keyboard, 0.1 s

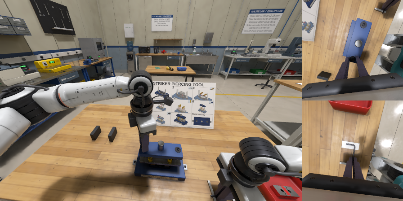R 250 485 137, 0 100 0, -8 0 -100, 5. L -29 357 257, -1 100 0, 34 0 -94, 28. Base. Camera 499, 0 51 86, 100 0 0

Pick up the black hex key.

R> r11 x5 L> r11 q1
